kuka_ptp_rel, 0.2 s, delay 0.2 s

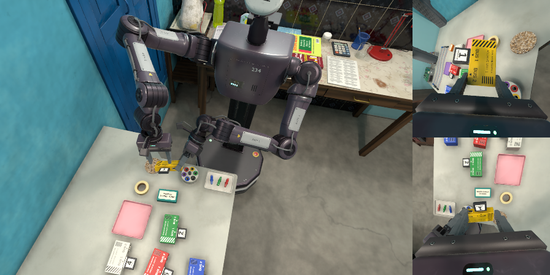R joints 130 41 -124 95 -69 26 125, 554 -209 244, 16 13 -98, 33 -94 -7, 60. L joints 46 4 -61 101 -46 -76 -149, 506 -158 151, 69 -32 -65, -72 -21 -66, 60. Torso joints 694. Camera 875 63 1004, -52 -16 -84, -33 94 3

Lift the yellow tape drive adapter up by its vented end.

R: PTP_REL {A1 -0.11, A2 -0.24, A3 0.03, A4 -0.34, A5 0.01, A6 0.09, A7 -0.08}
L: GRIP(50.2)
